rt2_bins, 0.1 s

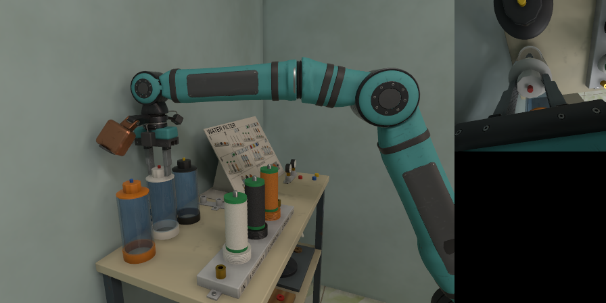R 768 366 193, 0 0 -100, -95 -30 0, 43. Camera 119 827 421, 64 -74 -23, -76 -65 -3

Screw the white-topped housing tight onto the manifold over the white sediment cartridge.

0 122 128 144 128 128 137 179
